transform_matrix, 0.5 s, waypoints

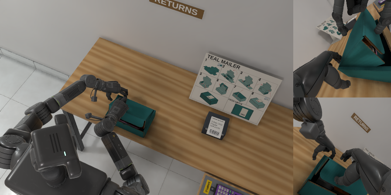R 500 42 941, 48 0 -88, 88 -1 48, 61, tips 15 9 124, 23 85 125, 7 85 125, -10 41 66, -22 39 59. L 597 107 859, 12 -21 -97, -51 83 -24, 70, tips 15 -5 124, 23 -90 125, 6 -89 125, -10 -40 66, -22 -39 60. Base. Camera -157 -322 2257, 50 17 -85, 40 -91 5
right matrix: 0.014 0.879 0.476 0.500 1.000 -0.014 -0.004 0.042 0.003 0.476 -0.880 0.941; gripper: 0.061; thumb: 0.015 0.009 0.124; index: 0.023 0.085 0.125; middle: 0.007 0.085 0.125; ring: -0.010 0.041 0.066; little: -0.022 0.039 0.059
left matrix: -0.853 -0.507 0.125 0.597 -0.522 0.827 -0.210 0.107 0.003 -0.244 -0.970 0.859; gripper: 0.070; thumb: 0.015 -0.005 0.124; index: 0.023 -0.090 0.125; middle: 0.006 -0.089 0.125; ring: -0.010 -0.040 0.066; little: -0.022 -0.039 0.060
base: 0.000 0.000 0.000

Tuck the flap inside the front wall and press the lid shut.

right matrix: 0.015 0.973 0.231 0.494 1.000 -0.016 0.003 0.042 0.006 0.231 -0.973 0.903; gripper: 0.046; thumb: 0.016 0.014 0.124; little: -0.021 0.039 0.058
left matrix: -0.853 -0.506 0.128 0.596 -0.521 0.828 -0.208 0.107 -0.001 -0.244 -0.970 0.859; thumb: 0.015 -0.004 0.124; index: 0.024 -0.088 0.125; little: -0.021 -0.039 0.060
